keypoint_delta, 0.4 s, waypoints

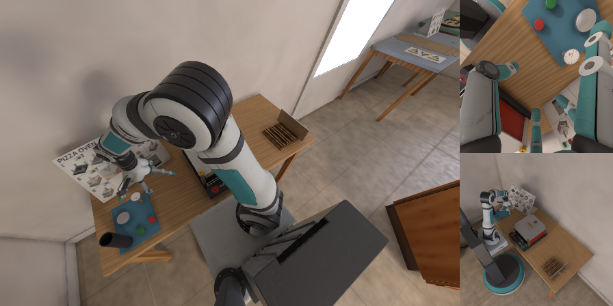R -367 639 282, 0 100 0, -50 0 86, 86, tips 0 -58 147, 111 -36 131, 28 38 147, -28 39 147, -113 -37 129. Base. Camera 844, 0 83 56, 100 0 0

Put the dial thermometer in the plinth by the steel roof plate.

R412532478522501558473500441t500516500i502500498m495493500r506492500l500500500
